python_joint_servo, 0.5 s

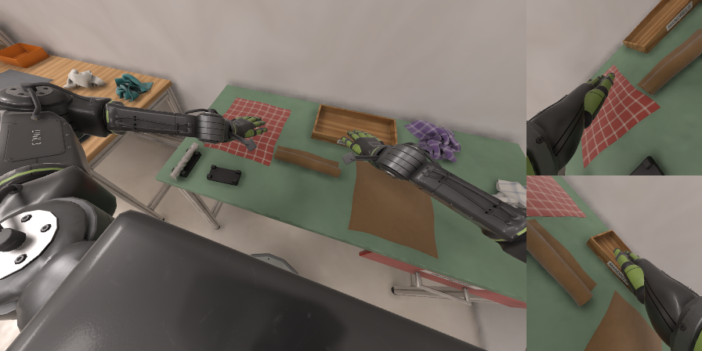R joints 63 46 -78 110 30 -61 57, 537 -143 940, 18 0 -98, 95 26 17, 30, tips 56 104 75, 27 144 97, 5 154 102, -18 145 98, -40 123 85. L joints 85 63 -106 124 31 -54 73, 474 223 947, 14 0 -99, -98 17 -14, 29, tips 55 -104 74, 27 -143 97, 5 -153 101, -18 -145 97, -40 -123 85. Torso joints 474. Base. Head 20 58. Camera 88 24 1428, 50 18 -85, 34 -94 0
right.servo_j([1.098, 0.803, -1.360, 1.915, 0.528, -1.062, 0.996])
right.gripper.move(0.030)
right.move_thumb(0.056, 0.104, 0.075)
right.move_index(0.027, 0.144, 0.097)
right.move_middle(0.005, 0.154, 0.102)
right.move_ring(-0.018, 0.145, 0.098)
right.move_little(-0.040, 0.123, 0.085)
left.servo_j([1.477, 1.106, -1.850, 2.157, 0.534, -0.942, 1.282])
left.gripper.move(0.029)
left.move_thumb(0.055, -0.104, 0.074)
left.move_index(0.027, -0.143, 0.097)
left.move_middle(0.005, -0.153, 0.101)
left.move_ring(-0.018, -0.145, 0.097)
left.move_little(-0.040, -0.123, 0.085)
torso.move(0.474)
base.move(0.000, 0.000, 0.000)
head.move(0.348, 1.012)

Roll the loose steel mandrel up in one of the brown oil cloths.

right.servo_j([0.997, 0.841, -1.357, 2.024, 0.353, -0.990, 1.070])
right.gripper.move(0.029)
right.move_thumb(0.055, 0.104, 0.075)
right.move_index(0.027, 0.143, 0.097)
right.move_middle(0.004, 0.154, 0.101)
right.move_ring(-0.018, 0.144, 0.098)
left.servo_j([1.360, 1.036, -1.820, 2.181, 0.310, -0.918, 1.387])
left.move_thumb(0.056, -0.104, 0.075)
left.move_index(0.027, -0.143, 0.098)
left.move_ring(-0.017, -0.145, 0.098)
left.move_little(-0.040, -0.123, 0.086)
head.move(0.345, 1.012)
